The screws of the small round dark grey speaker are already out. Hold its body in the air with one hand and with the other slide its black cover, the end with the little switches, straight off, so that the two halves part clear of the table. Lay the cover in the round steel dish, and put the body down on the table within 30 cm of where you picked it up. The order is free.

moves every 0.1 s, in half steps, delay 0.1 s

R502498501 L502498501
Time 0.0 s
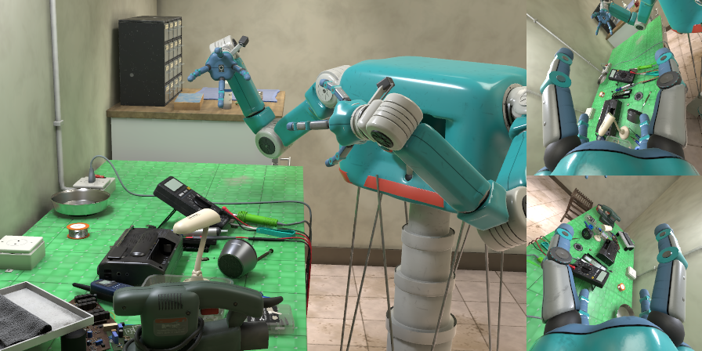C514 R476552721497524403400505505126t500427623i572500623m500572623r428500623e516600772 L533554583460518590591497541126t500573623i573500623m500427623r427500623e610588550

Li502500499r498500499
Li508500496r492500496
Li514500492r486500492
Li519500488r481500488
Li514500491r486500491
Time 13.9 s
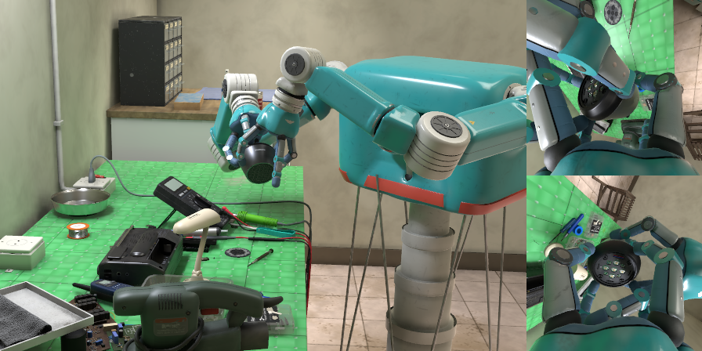C514 R500577610517550415469421447071t500458623i542500623m500542623r458500623e485595711 L503579602465593509588530538061t500537622i598500607m500463622r416500618e579560566

Rt500502500i495500500m500495500r505500500
Rt500508498i489500498m500489498r511500498
Rt500526491i465500487m500466487r535500487
Rt500539481i449500470m500450470r551500470
Rt500541478i447500464m500447464r553500464
Rm500448465
Rt500539479
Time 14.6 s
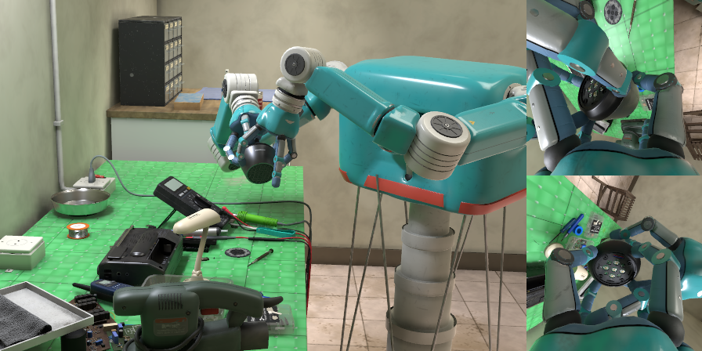C514 R500577610517550415469421447062t500463622i538500623m500538622r462500623e485595711 L503579602465593509587530538061t500537622i598500607m500463622r416500618e579560566

Rt500539480
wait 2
Rt500522493i468500488m500468488r532500488
Rt500500499i499500500m500499500r501500500
Rt500499500i501500500m500501500r499500500
Rt500498500i502500500m500502500r498500500
Rt500498500i502500500m500502500r498500500
Rt500499500
hold
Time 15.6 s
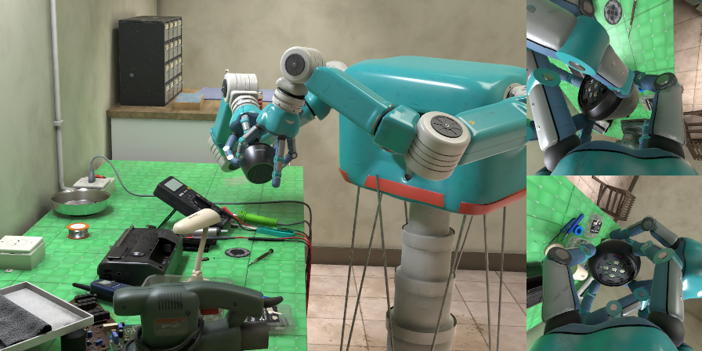C514 R500577610517550415469421447069t500459622i541500623m500541623r459500623e485595711 L503579602465593509588530538061t500537622i598500607m500463622r416500618e579560566

R503498499
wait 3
Rt500499501i495500500m500495500r505500500
hold
Rt500500501i499500500m500499500r501500500
Rt500517497i477500494m500477494r523500494
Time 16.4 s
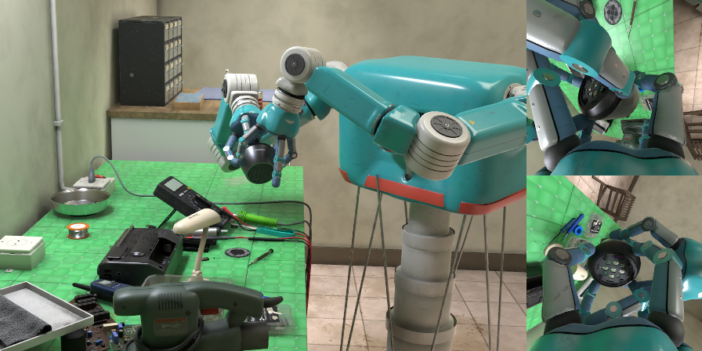C514 R501577609517550415469421447069t500457623i541500623m500540623r459500623e485595710 L503579602465593509588530538061t500537622i598500607m500463622r416500618e579560566

Rt500533488i457500480m500457480r544500480
Rt500542479i446500464m500447464r554500464
L501496503
Rt500539480i448500465
hold
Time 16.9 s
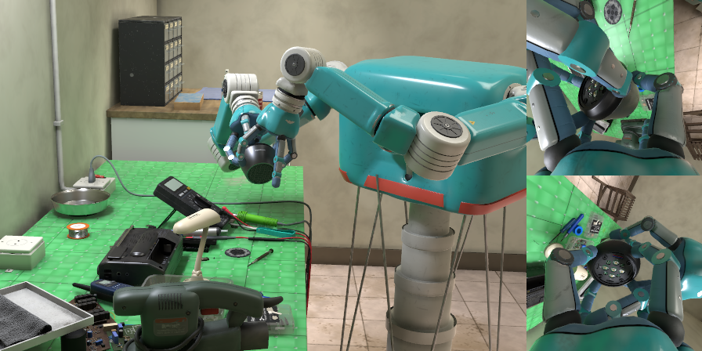C514 R500577610517550415468421447062t500462622i538500623m500538623r462500623e485595710 L503579602465593509587530538061t500537622i598500607m500463622r416500618e579560566

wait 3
R501496503
R501494507
R500492509
R500492511
R500490511
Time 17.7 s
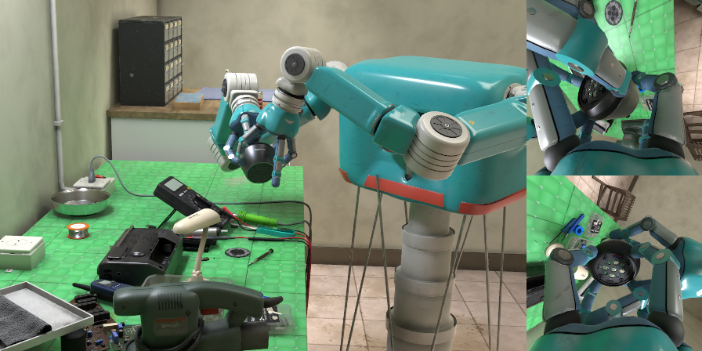C514 R500576610517550415468421447062t500462622i538500623m500537623r462500623e485595711 L503579602464593509588530538060t500537622i598500607m500463622r416500618e579560566

R500490511
R500490511
R500490511
R499490513
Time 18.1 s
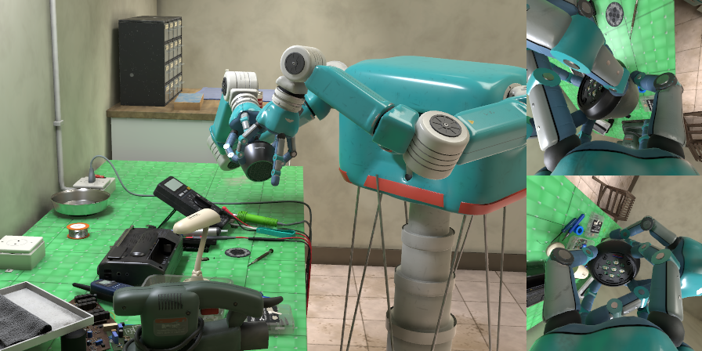C514 R500576611517550415468421447061t500462622i537500623m500537623r462500623e485594712 L503579603464593510588530538060t500536622i598500607m500463622r416500618e579560566

R499488513
R499488513
R499488513
hold
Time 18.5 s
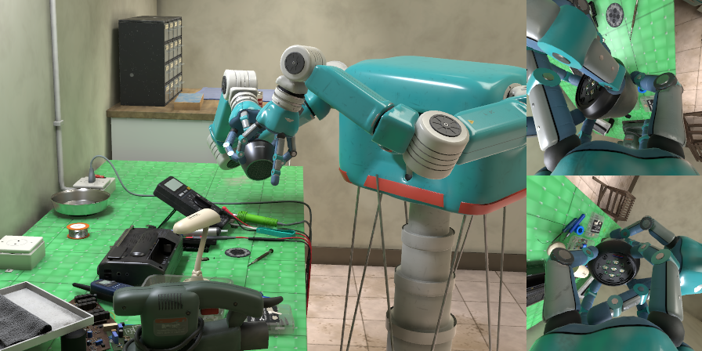C514 R500575612517550415469421447059t500463622i536500623m500536622r463500623e484594713 L503578603464593510588530538059t500536622i598500607m500464622r416500618e579560566

Rt500477513i525500514m500525514r475500514
Rt500473515i527500514m500526514r474500514
Rt500476511m500527513r473500513
Rr485500504
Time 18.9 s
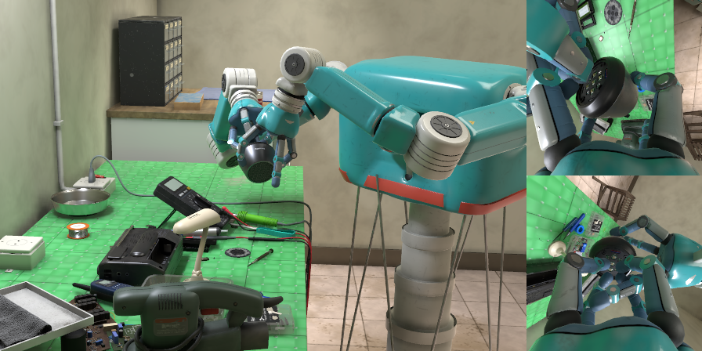C514 R500574614517550415469421447029t500476621i519500619m500518619r481500619e484594714 L503579602465593509588530538059t500536622i598500607m500464622r416500618e579560566

hold
R501498503498498499500t500496500i506500500m500506500r494500500
R498500504497494497500t500488500i513500500m500513500r487500500
R498502505495494496500t500487500i514500500m500514500r486500500
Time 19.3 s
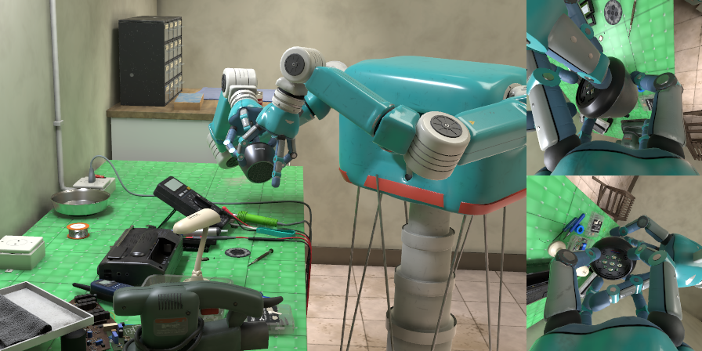C514 R500574614518550415469421447055t500466623i534500623m500534623r466500623e484594714 L503579602465593509588530538059t500536622i598500607m500464622r416500618e579560566

R498500504497496497500t500490500
hold
hold
hold
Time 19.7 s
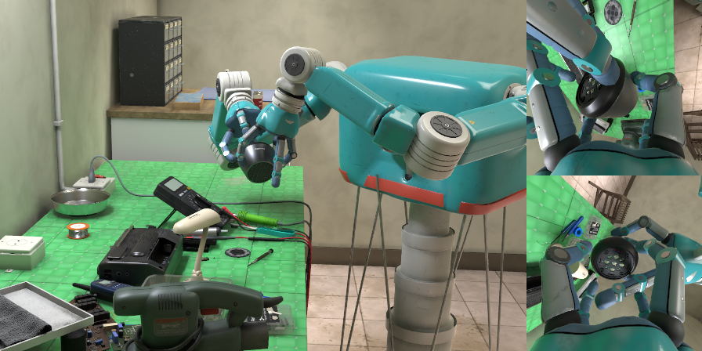C514 R499575614522548415468421447080t500453623i546500623m500547623r453500623e485595715 L503579602465593509588530538059t500536622i598500607m500464622r416500618e579560566

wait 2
R503500497
R503502493
R506504487
R507506484
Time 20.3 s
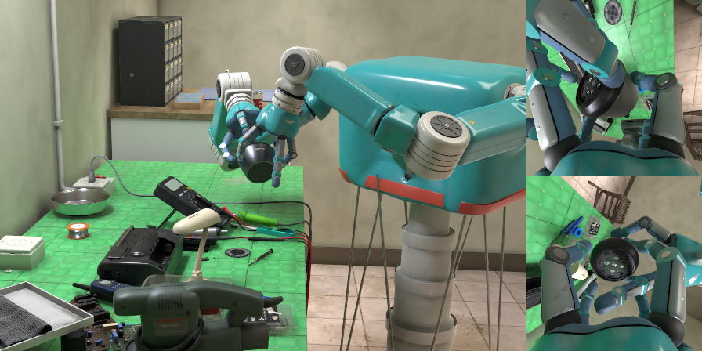C514 R499575613522548415468421447081t500453623i547500623m500547623r452500623e485595714 L503579602465593509588530538059t500536622i598500607m500464622r416500618e579560566

R506506485
R504502491
hold
hold
